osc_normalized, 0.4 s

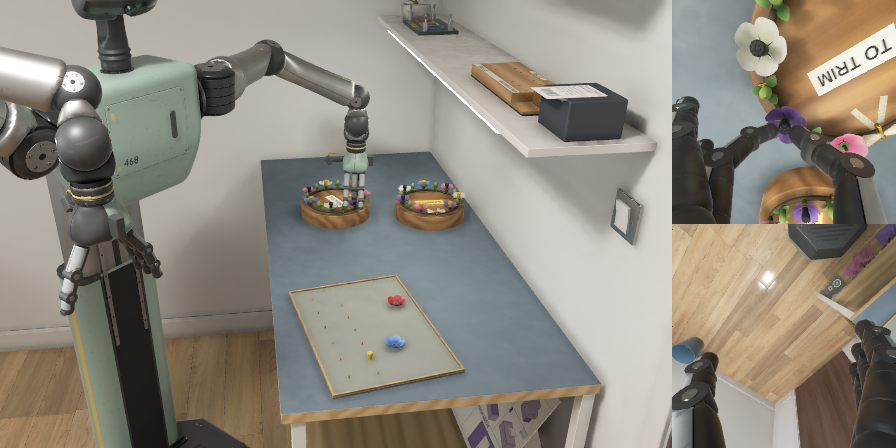R 420 -324 394, 0 0 -100, 0 100 0, 126, tips 0 -75 145, 23 74 147, 0 74 147, -23 74 147. L 143 726 95, 2 -6 -100, -53 85 -6, 9, tips 0 14 143, 23 -84 143, 0 -13 146, -23 -79 145. Base. Camera 1249 -820 944, -54 71 -45, 80 60 -1

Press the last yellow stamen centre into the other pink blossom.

[-0.001, -0.003, 0.000, 0.000, 0.000, 0.000, -1.00, 0.000, 0.000, 0.000, 0.000, 0.000, 0.000, 0.000, 0.000, 0.000, 0.000, 0.000, 0.000, 0.187, -0.222, 0.118, -0.003, 0.000, -0.208, 0.69, 0.000, 0.029, 0.008, 0.000, -0.065, -0.041, 0.000, -0.024, 0.000, 0.000, -0.114, -0.072, 0.000, 0.000, 0.000]
